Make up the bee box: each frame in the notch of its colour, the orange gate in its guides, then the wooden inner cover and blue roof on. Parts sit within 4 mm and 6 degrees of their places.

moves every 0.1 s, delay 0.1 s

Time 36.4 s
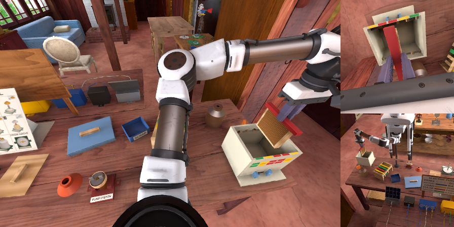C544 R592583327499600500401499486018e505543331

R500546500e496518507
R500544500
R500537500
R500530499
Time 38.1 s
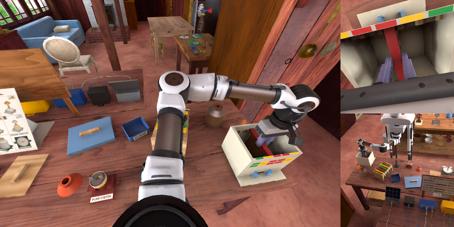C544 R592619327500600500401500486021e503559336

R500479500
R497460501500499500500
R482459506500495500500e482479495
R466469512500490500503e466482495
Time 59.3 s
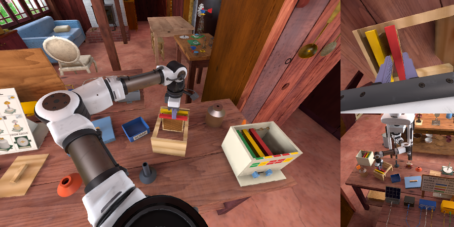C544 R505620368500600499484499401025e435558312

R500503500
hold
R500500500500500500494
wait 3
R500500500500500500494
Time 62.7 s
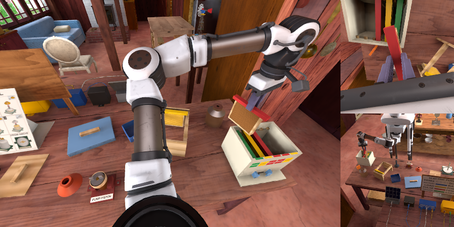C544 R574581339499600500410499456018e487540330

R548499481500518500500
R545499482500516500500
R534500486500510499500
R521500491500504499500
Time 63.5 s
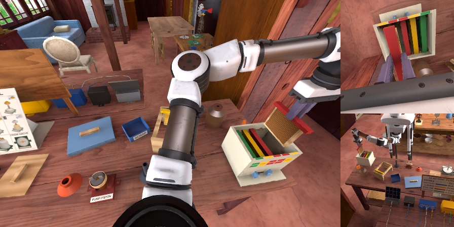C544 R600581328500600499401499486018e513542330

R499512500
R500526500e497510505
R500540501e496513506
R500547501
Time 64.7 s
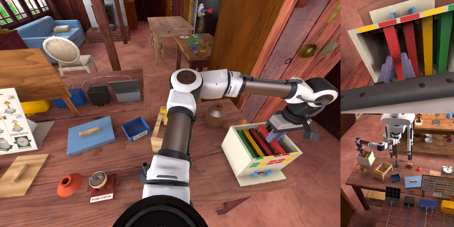C544 R600615328499600500401499486018e511557335

R500507500500500500503
hold
hold
hold
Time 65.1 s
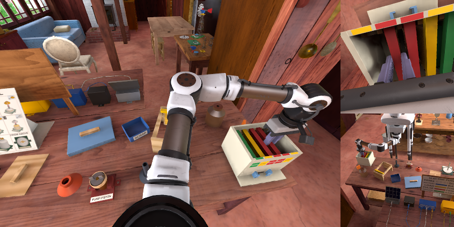C544 R600619328499600500401499485018e511559335

hold
hold
hold
R500479500
R497460501e498479495
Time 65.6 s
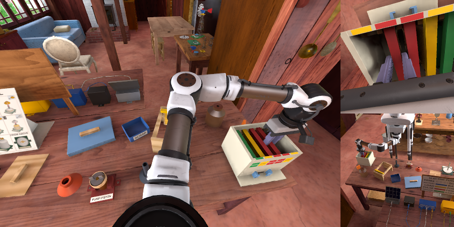C544 R600618328499600500401499485021e511559335

R483458508500496500500
R467468517500491500503
R456481523499486500500
R452490525499482500500e454492498
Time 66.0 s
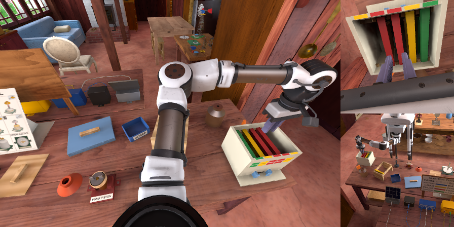C544 R590602333500600500403500477021e504551334

R451496525500480500500e452492495
R451498525500480500500
R450499526500480501500
R450500526500480501500
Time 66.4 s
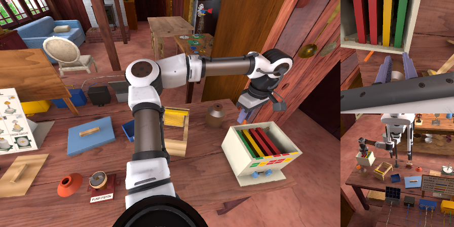C544 R569600344500600500414500449024e483549333

R451500525500481500500e459499488
R450500525500481500500e461499486
R450500526500480500500e464497484
R450501526500480500500
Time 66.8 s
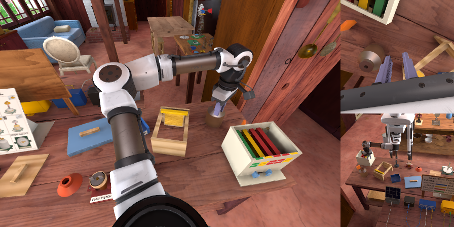C544 R547600355500600500432500426024e465549328

R451500525500481500500
R451501525500481501500
R450504526500480501500e476501485
R451508525500480500500e477502485
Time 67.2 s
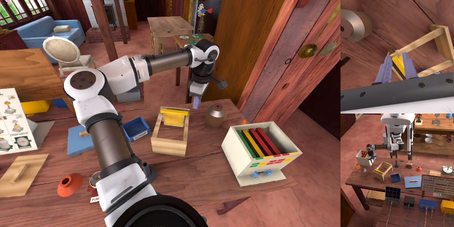C544 R526601366500600500457500410024e451549321

R454515523500481500500e480507488
R460522521500484500500e483511491
R474523513500490500500
R489519506500496501500
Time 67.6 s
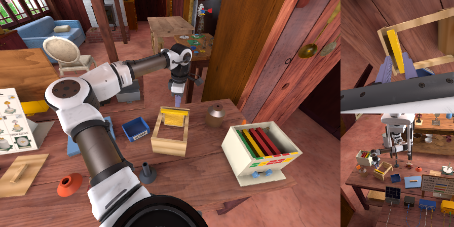C544 R508608376501600499482499402024e442552316

R497511501
hold
hold
hold
R501512500
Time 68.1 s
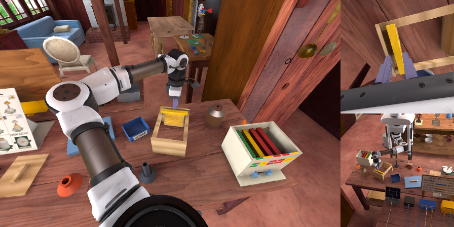C544 R506612377500600499484499401024e441554316

R501523500
R500525500
R500518501e498506500
R500510500
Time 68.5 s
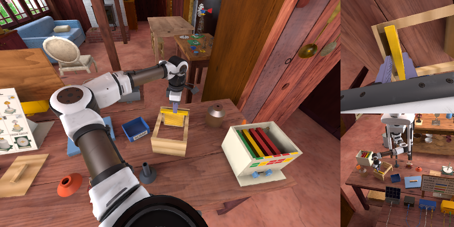C544 R506619377500600499483499401024e440558317

hold
hold
R500500500500499500494
hold
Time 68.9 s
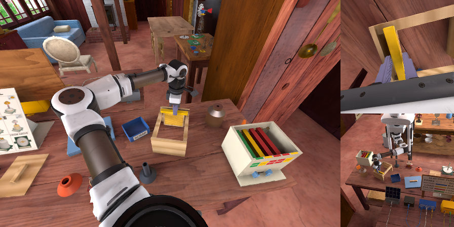C544 R506622377500600499483499401024e440559317

hold
hold
hold
R499500500500500500494
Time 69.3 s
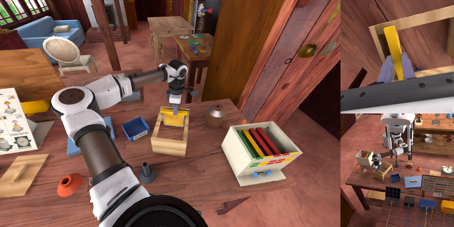C544 R506622377500600499484499401019e440559317

hold
R500500500500500500494
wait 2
R500488500
R500475500
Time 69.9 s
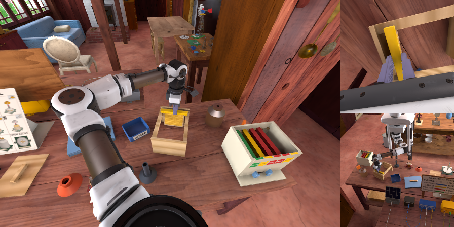C544 R506622377500600499484499401019e440559317

R500459500
R500448500e505475495
R500443500e507471494
R503444498500501500500e509473495
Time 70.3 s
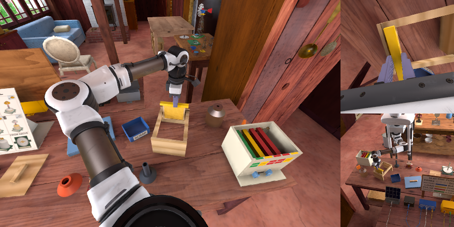C544 R506606377500600499484499401019e442552316

R515452493500504500500e512478499
R529461487500508500500e517481503
R541474482500513500500
R546485479500517500500
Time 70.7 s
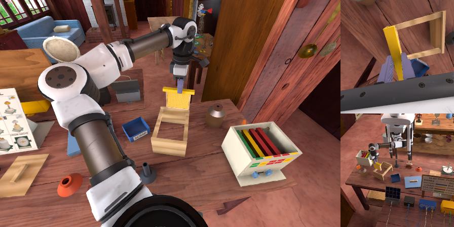C544 R512585374500600499478499402019e447542315

R548493478500519500500
R549496478500518500500e525496513
R550498477500518500500e528496513
R550499477500519500500e530498514
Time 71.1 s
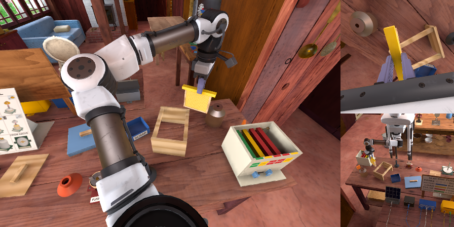C544 R533581364499600499453499412019e457540320

R549500477500519499500e532500514
R549500477500518499500e534500513
R549500477500518500500e537501512
R549499477500519500500e540501511
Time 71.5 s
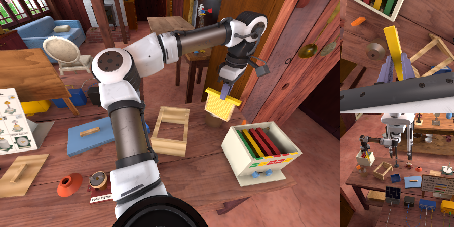C544 R554581354500600499431499428019e471539326

R549499478500519500500e541501509
R549499478500518500500e543501507
R549499477500518500500e544502504
R549499477500519499500e545502502
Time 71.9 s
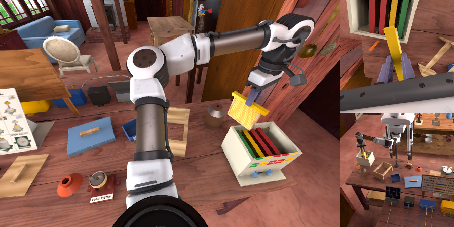C544 R575581344499600499413499450019e490540330

R549499478500519499500e546502499
R547499478501518500500
R542500480501514500500
R534500484500510500500
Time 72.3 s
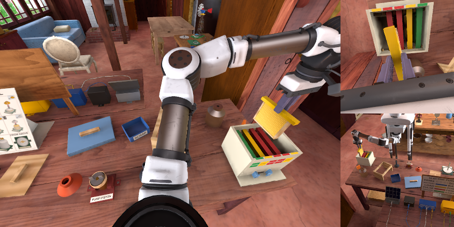C544 R597581334499600499403499477019e510541329

R524499489
R515499493500502499500
R507499497
hold
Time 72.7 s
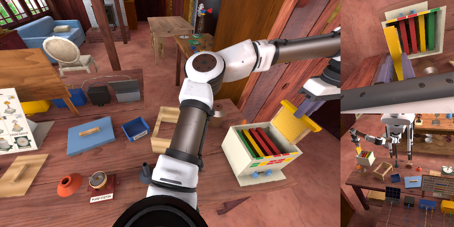C544 R608581329499600499401499486019e521542327

hold
R499512500501500496500e490503505
R499526499501500493500e482510510
R499539500501500495500e484517511
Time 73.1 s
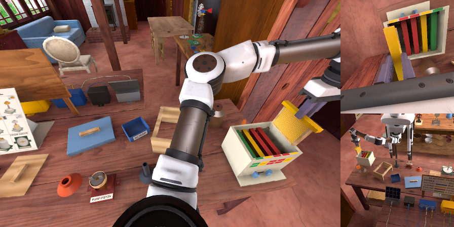C544 R608583329502600500401502486019e520543328

R499546500500500498500e491521510
R500545500e495520508
R500537500e496517506
R500528500e498513504
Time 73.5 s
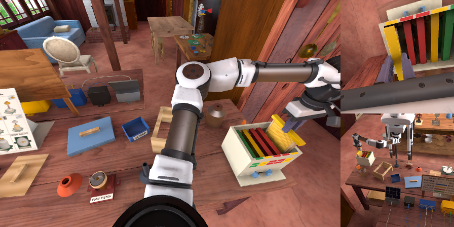C544 R608602329507600501401507486019e515551332

R500523500e499510503
R500521500
R500520500
R500517500
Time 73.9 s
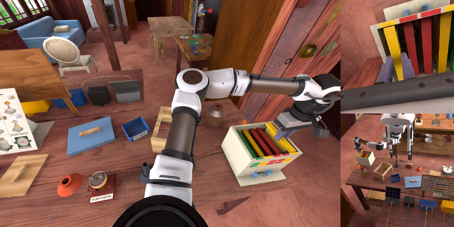C544 R608613329507600501401507486019e515556334

R500512500500500500510
R499506500500500500503
R499502500
hold
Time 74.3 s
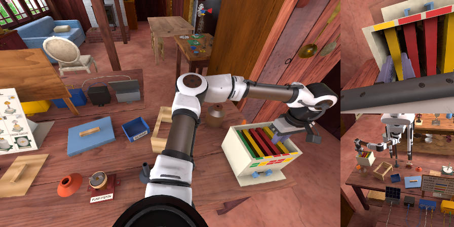C544 R608619329507600501401507486019e515560335

hold
hold
hold
hold
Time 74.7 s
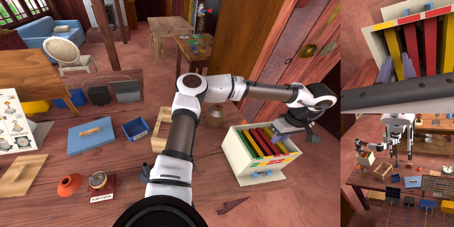C544 R608619329506600501401506486022e515560335

hold
hold
hold
hold
R501479500
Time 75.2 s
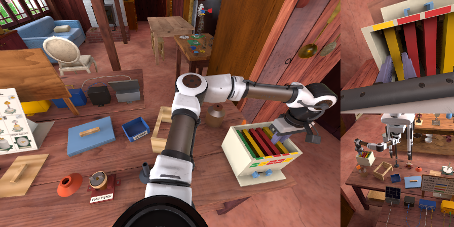C544 R608619329507600501401507486022e515560335

R500460502500501500500e499480495
R498459509499508500500e498483496
R496471518498518500540e498492498
R496483524498526501540
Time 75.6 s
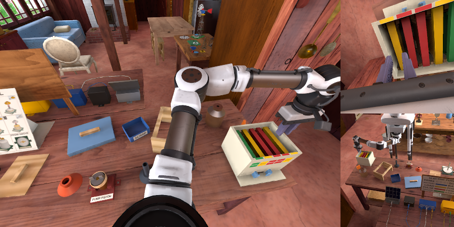C544 R608605332507600499400507495022e515554334

R495490526498530502540
R494494527497532502540
R494497528497533502540
R494500528498534502540e511505499
